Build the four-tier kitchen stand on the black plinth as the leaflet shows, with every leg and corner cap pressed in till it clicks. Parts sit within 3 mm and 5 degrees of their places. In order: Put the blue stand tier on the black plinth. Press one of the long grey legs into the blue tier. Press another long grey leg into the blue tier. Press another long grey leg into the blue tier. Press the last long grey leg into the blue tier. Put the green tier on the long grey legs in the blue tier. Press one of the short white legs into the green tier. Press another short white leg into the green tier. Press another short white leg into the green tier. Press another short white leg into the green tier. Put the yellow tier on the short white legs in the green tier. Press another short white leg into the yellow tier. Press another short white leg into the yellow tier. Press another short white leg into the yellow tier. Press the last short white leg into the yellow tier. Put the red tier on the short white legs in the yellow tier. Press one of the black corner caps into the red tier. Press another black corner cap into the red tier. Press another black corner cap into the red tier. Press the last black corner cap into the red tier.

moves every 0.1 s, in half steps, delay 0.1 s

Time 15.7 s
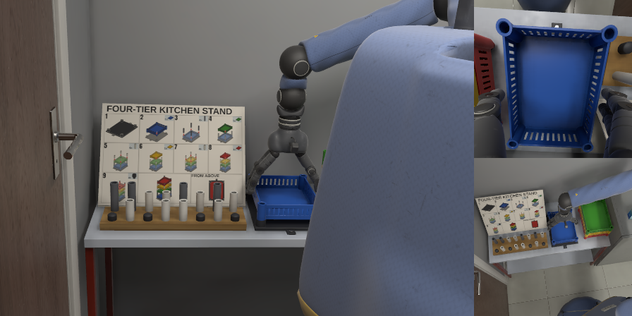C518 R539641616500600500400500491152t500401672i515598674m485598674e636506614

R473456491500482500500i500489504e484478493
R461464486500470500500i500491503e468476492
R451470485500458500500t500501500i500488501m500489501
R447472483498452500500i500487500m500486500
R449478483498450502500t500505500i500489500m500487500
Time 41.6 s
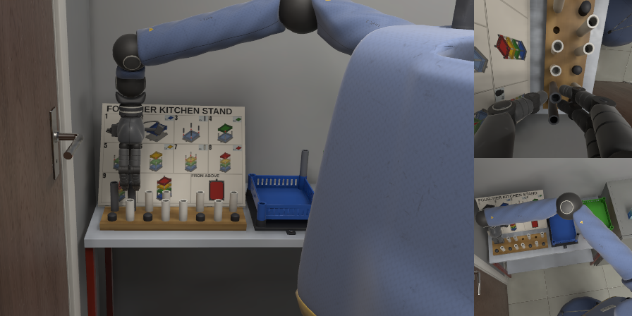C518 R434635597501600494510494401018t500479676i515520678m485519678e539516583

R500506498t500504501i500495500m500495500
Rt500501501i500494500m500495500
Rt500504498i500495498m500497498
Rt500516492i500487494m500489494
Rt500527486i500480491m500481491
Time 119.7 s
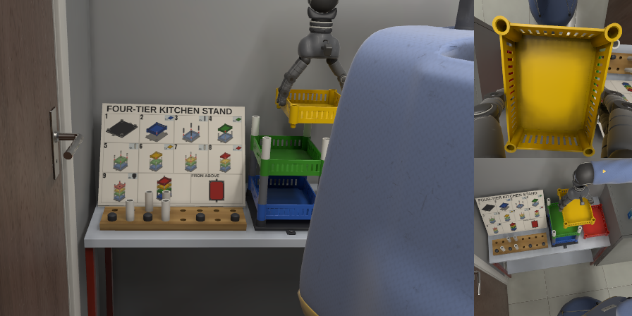C518 R553578619501600500400501491152t500407675i515591677m485592677e656470593

R441514487e453510515
R466516492e475514513
R484512495e491514511
R496506494e500510508
R498500496e502508506
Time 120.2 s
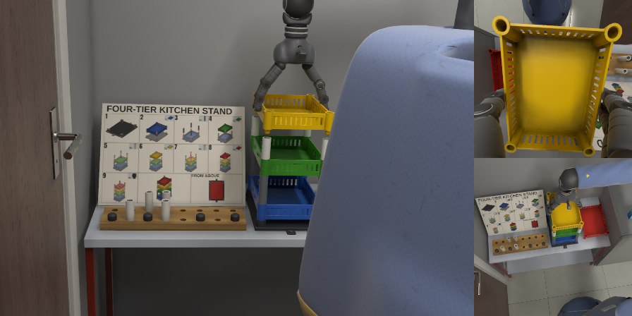C518 R539582616501600500400501490152t500408675i515591677m485592677e643471596

Re502504504
hold
hold
Ri500468508m500470508
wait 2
R500498496
R502502496
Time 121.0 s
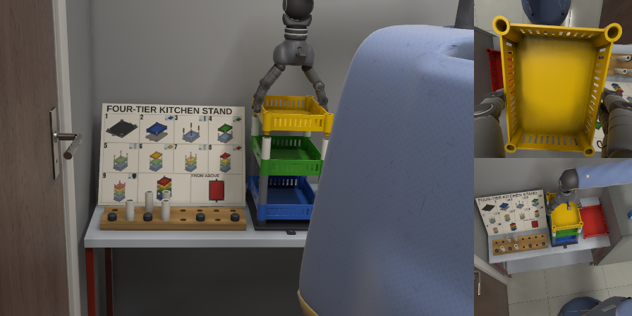C518 R538583616500600500400500490152t500408675i515591677m485592677e643471596

R502506496
R502506498
R500506498
R500506496
R498506496
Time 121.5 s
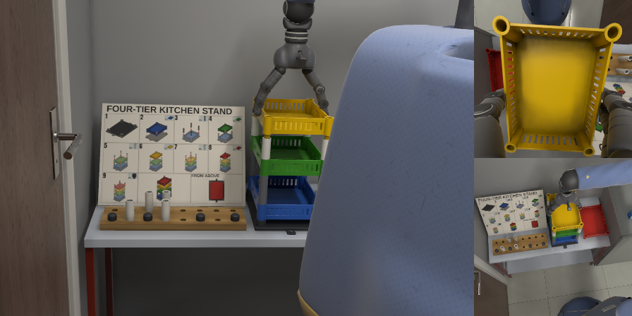C518 R539585616500600500400500490152t500408675i515591677m485592677e644472597

R498504496
R500504496
R500506498
R500506498
R500506496
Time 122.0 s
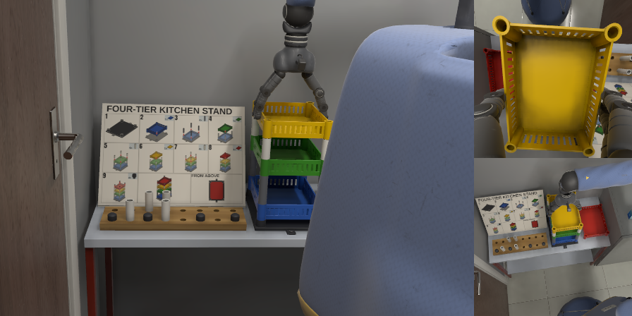C518 R539587616500600500400500490152t500408675i515591677m485592677e643474598

R500504496
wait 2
R500500496t500520506i500484505m500486505
R500496496t500501500i500500501m500500501
Rt500499500i500501500m500501500
Rt500498500i500502499m500502499
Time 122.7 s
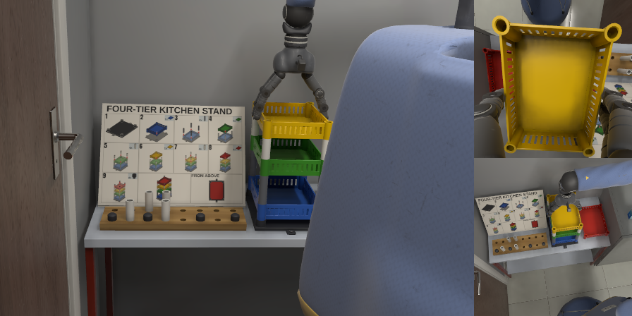C518 R539588616500600500400500490152t500406674i515594676m485594676e643474598

Rt500497500i500502499m500502499
Rt500493497i500506497m500506496
Rt500495497i500505497
Rt500498499i500502499m500501499
Rt500501500
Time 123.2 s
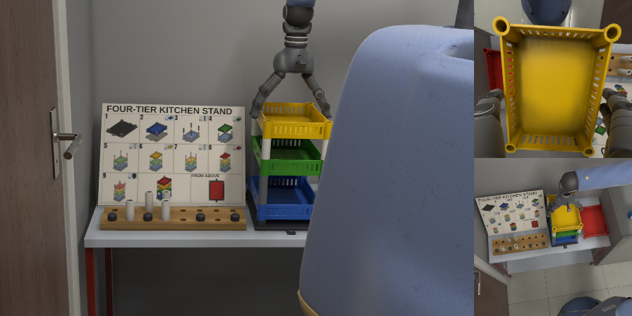C518 R539587616500600500400500490152t500399672i515599674m485599673e643474598

R500494498t500502501
R500486498i500499500
R498478496i500499500e502490492
R498464496
R496450496t500505503i500496503m500496503
R482444493500494500500t500513504i500489504m500488504
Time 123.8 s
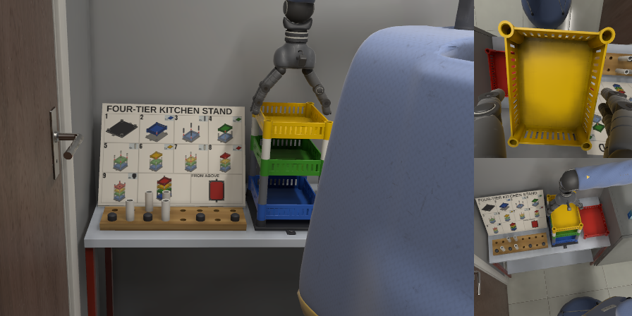C518 R539583616500600500400500490152t500401673i515597674m485598674e644471596

R459450490500488500500i500488504m500487504
R425462482500478500500t500508502i500489502m500489502e433476488
R397474476500468502500t500501500i500487500m500487500e407478487
R380490472500458502500i500488500m500488500e393486490
R380504472500452502500t500506500i500489500m500489500e389498492
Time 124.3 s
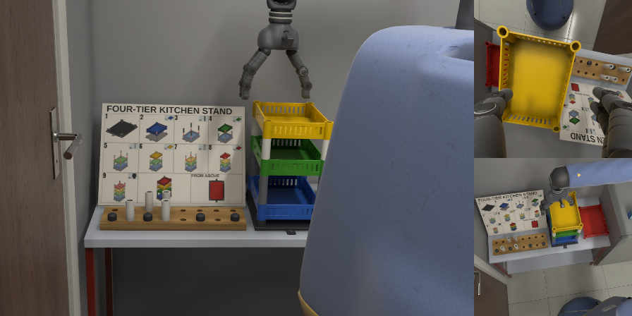C518 R524572613500600500403500474145t500413677i515581678m485581678e630465592

R382522472500448502500t500511500i500488500m500489500e392508494
R386538472500444504500t500511500i500488500m500488500e394518496
R392554474498442504500t500510500i500489500m500489500e398526498
R401568475498442504500t500509500i500488500m500488500
R409580479498440504500t500509500i500488500m500488500
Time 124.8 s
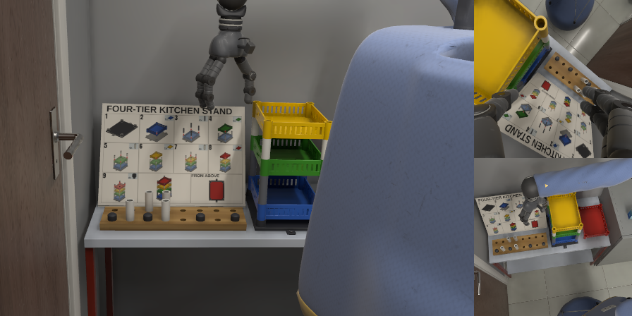C518 R496578607499600498424499436117t500424677i515564678m485564678e600466589

R415588481500440504500t500509500i500488500m500488500
R419592480500442504500t500510500i500488500m500488500e408548495
R421592480498446504500t500510500i500488500m500488500e407550489
R429596482498450504500t500511500i500488500m500488500
R439600485500454502500t500510500i500488500m500488500
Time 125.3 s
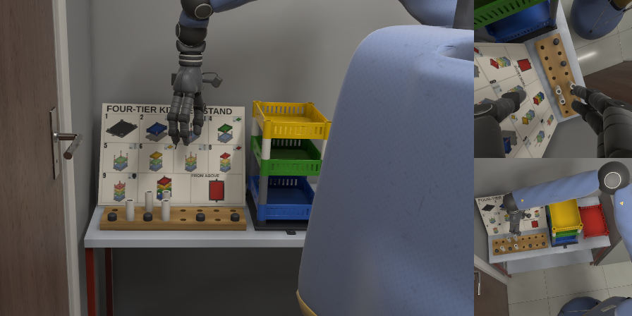C518 R469603602500600495473495404082t500440677i515544678m485545678e573477587

R453596489500462502500t500510500i500488500m500488500
R468588492500470504500t500511500i500488500m500488500e457574518
R484572495500478504500t500512500i500489500m500489500e477566523
R494556498500486502500t500512500i500494500m500494500e483550515
R498538498502492502500t500513500i500496500m500496500
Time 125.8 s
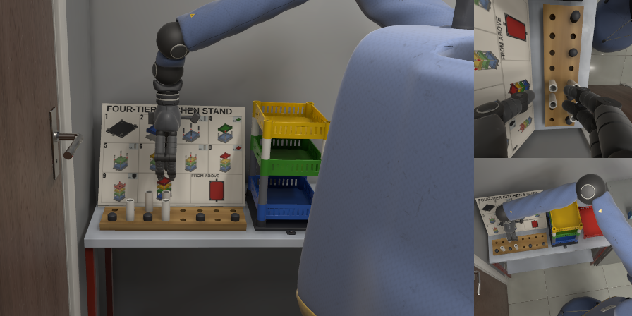C518 R457628599501600494506494400047t500457677i515527678m485527678e558493588

R498522496t500513500
Rt500502500
R500500498t500507497i500493498m500493498
Rt500505500i500499500m500499500
R500498498t500509497i500495498m500495498
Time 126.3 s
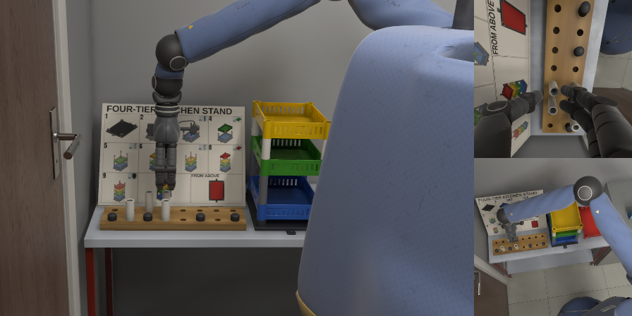C518 R457634599500600494510494401029t500470677i515522678m485522678e557497589

Rt500516495i500489496m500489496
Rt500501500i500501500m500501500
Rt500496503i500506502m500506502
hold
hold
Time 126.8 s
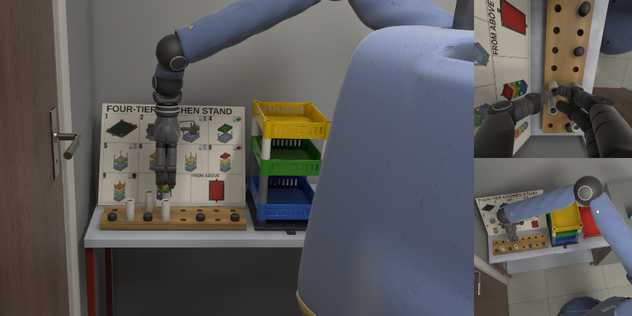C518 R457634599500600495510495401016t500479675i515518677m485518677e557497589

R500508498
R498518498
R498528498
R500530498t500505500i500496500m500496500e491538513
R502528496i500495500m500495500e493538512
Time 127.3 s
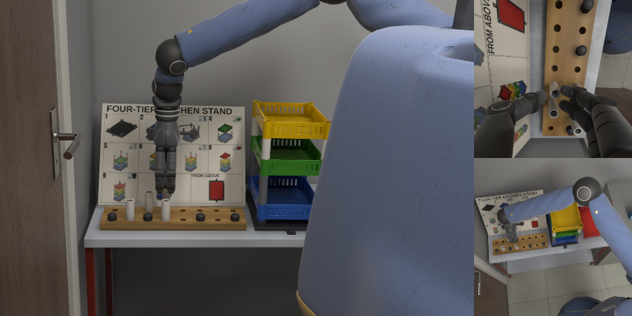C518 R457638599500600494510494401023t500477677i515522678m485522678e556500589

R500520498500500500500t500506500i500495500m500495500
R500510498t500506500i500495500m500495500
R500504498t500506500i500499500m500495500
Rt500505498i500496499m500496499
R500502498t500515493i500487495m500488495
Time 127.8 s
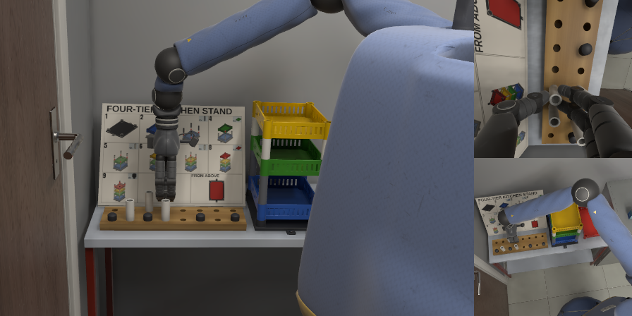C518 R457643599500600494510494401011t500483677i515518679m485517679e555504591

Rt500525486i500478490m500480490
Rt500528484i500476489m500478489
R500498496t500528485i500476489m500478490
R500492496i500475489m500480491
R500484498
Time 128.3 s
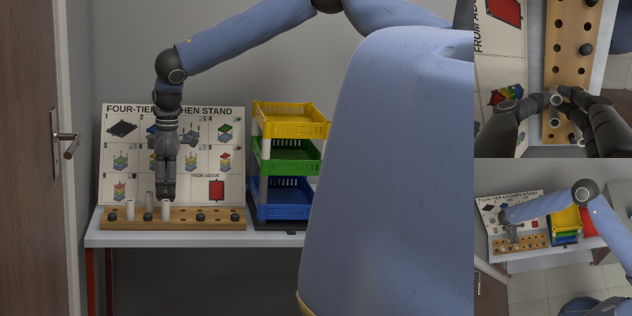C518 R457643599500600494510494401006t500486675i515517678m485514677e555505591

R500474498m500481492
R502464498
R512448503
R525430511
R543412520
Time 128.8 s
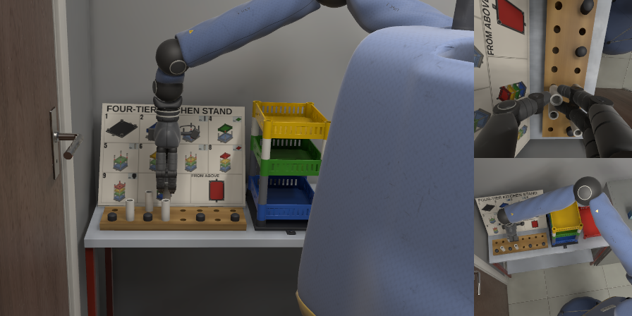C518 R458635600500600494510494401006t500486675i515517678m485513677e558500591

R558398527e560432501
R568390530e568426496
R570390532e570432496
R570390532e570436494
R570390534e567438488
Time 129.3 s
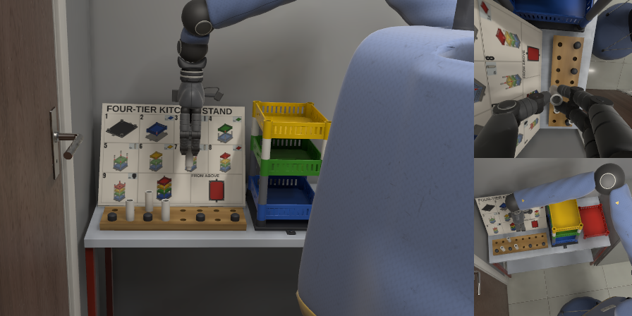C518 R474609607499600495510495401006t500486675i515517678m485513677e577481591

R570390532e563440483
R570390532e561442479
R574392534e566460492
R578398536e568472498
R588412543
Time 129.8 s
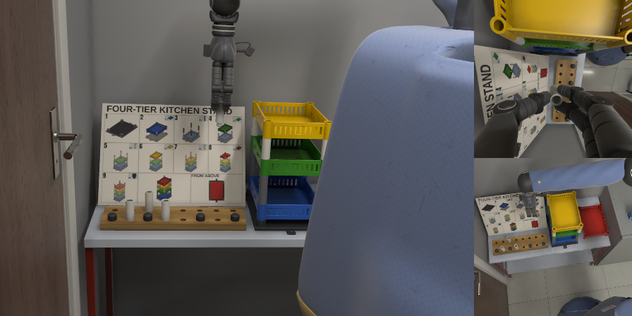C518 R493580616499600495510495401006t500486675i515517678m485513677e598465588

R597426545
R607446548
R615466552e576482494
R619482556e576490498
R615492556e572498502
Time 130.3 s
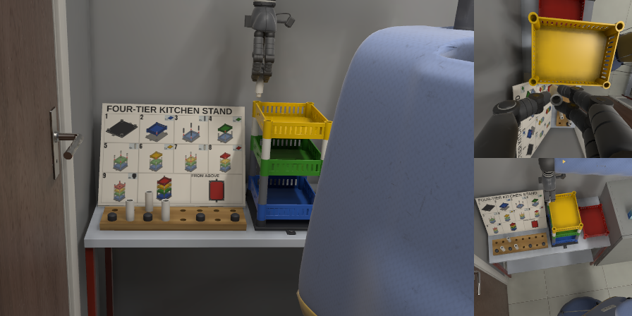C518 R520563629499600494510494401006t500486675i515517678m485513677e621457586

R607502550e564504504
R594506543e554508505
R574510534e542510506
R555514525
R533516512
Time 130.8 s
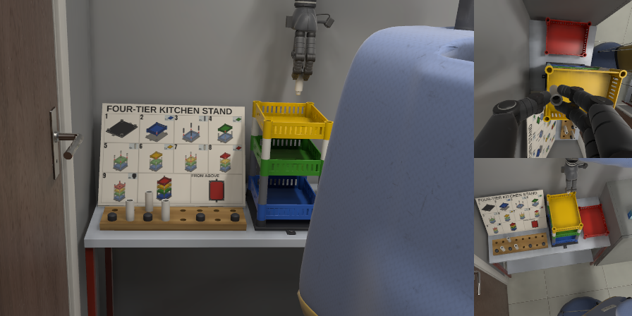C518 R547564642499600494510494401006t500486675i515517678m485513677e640458586

R514514503t500526486i500474488
R504508500
hold
hold
hold
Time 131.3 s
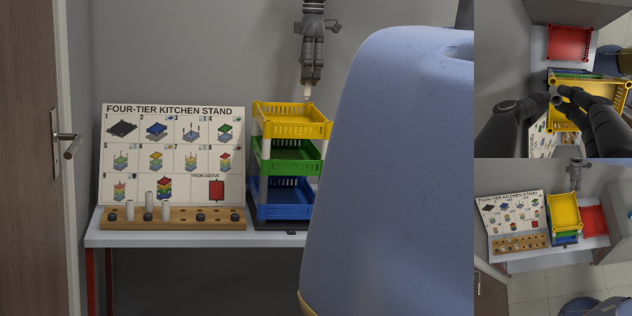C518 R552568645500600494510494401006t500486675i515517678m485513677e643459587

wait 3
R500498496
R504498498
R508500500
R510500499e509514512
R508502500e511520517
R508502500e509522518
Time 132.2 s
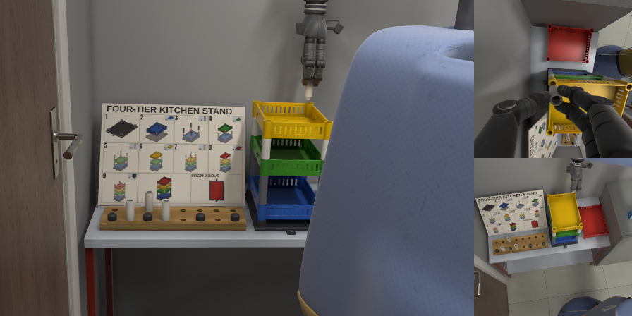C518 R554568645500600494510494401006t500486675i515517678m485513677e645460587

R506502500e507520516
R502504498
R500506496
R498508496
R500508498
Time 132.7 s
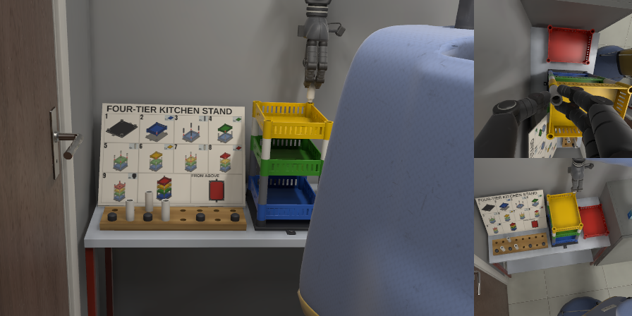C518 R555570646500600494510494401006t500486675i515517678m485513677e647464590

R500508498
R498506496
R498506496
R498506498
R500508498
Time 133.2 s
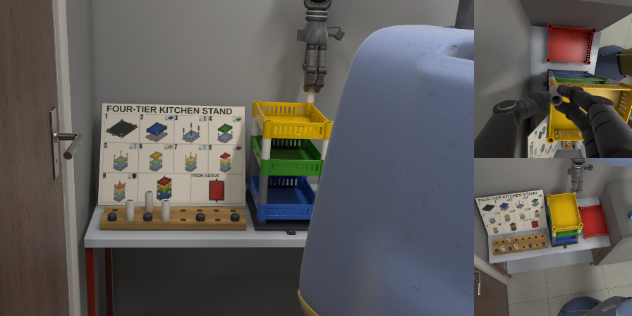C518 R555573646500600494510494401006t500486675i515517678m485513677e647465591

R500510496
R500514496
R500516498
Rt500527485i500477490m500480491
R500514496
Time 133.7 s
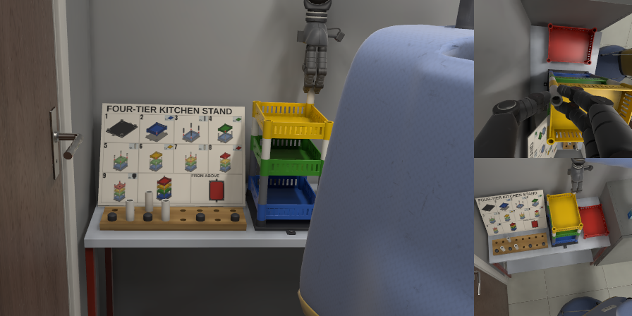C518 R555574646500600495510495401006t500486675i515517677m485513677e647466592

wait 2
R500504496t500514494i500487496m500490496
R500498496t500499500i500499500m500499500
R500498496t500499500i500501500m500501500
R500498496t500498500i500502500m500502500
Rt500497500i500503500m500504500
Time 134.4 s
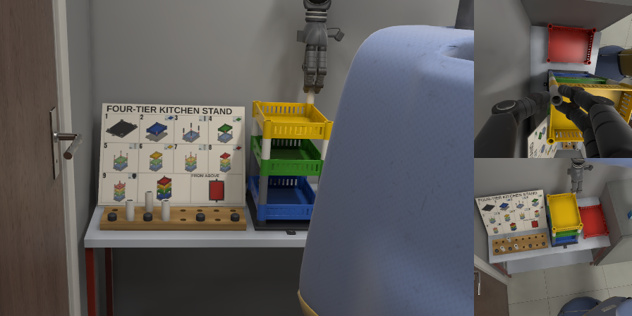C518 R555574646500600494510494401010t500484675i515519678m485514677e647466591

Rt500495500i500504500m500506500
Rt500493501i500504500m500508501
Rt500495501i500504500m500508501
R500494496i500500501m500504501
R498488496i500499500m500501500
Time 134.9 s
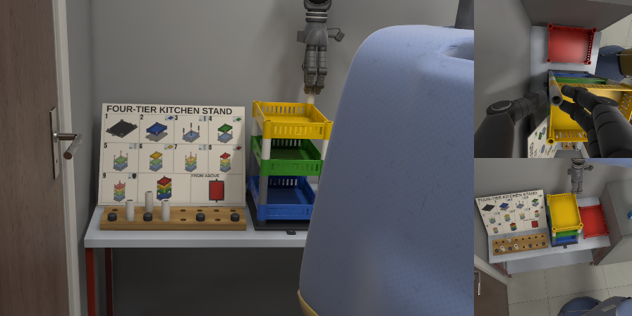C518 R555574646500600494510494401024t500477676i515524678m485523678e647466592

R498480496t500499500m500499500
R498468496
R496458494
R479456483e477480487
R458466470e463482490
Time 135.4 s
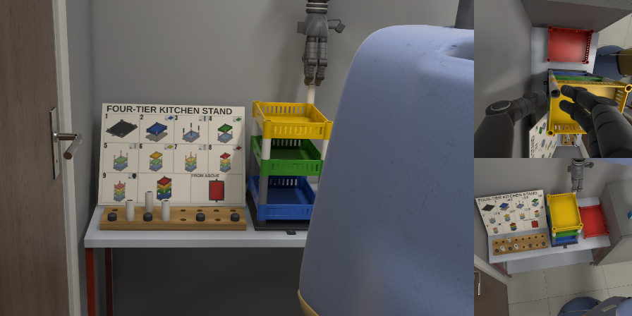C518 R554566645500600494510494401024t500476676i515523678m485523678e647463590

R429480454e450490497
R409494439e440498503
R400510433e434508510
R400524433e435516516
R402538435e433522518
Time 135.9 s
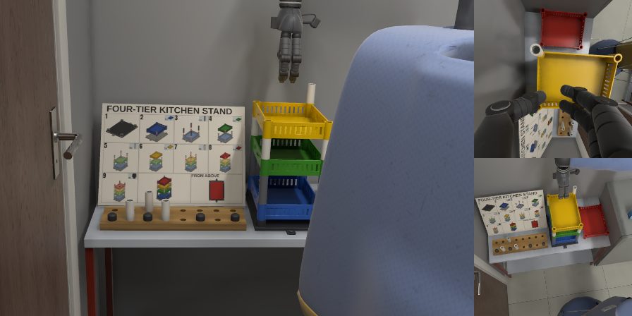C518 R533565632501600495510495401024t500476676i515523678m485523678e633460588

R406548435e433528520
R408556437e431536522
R411562439e429538522
R413564441
R413562441
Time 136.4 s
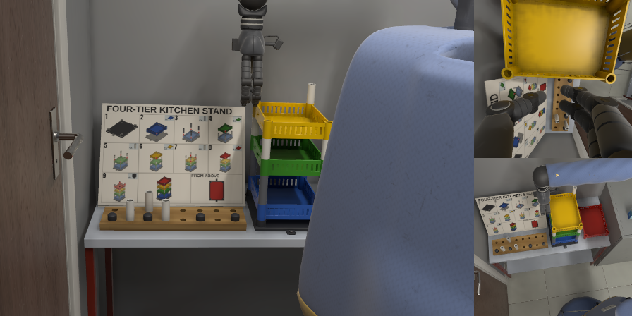C518 R508580616501600495510494401024t500476676i515523678m485523678e614466592

R413564441
R411564439e414544507
R411564441e412542501
R411562441
R413564441
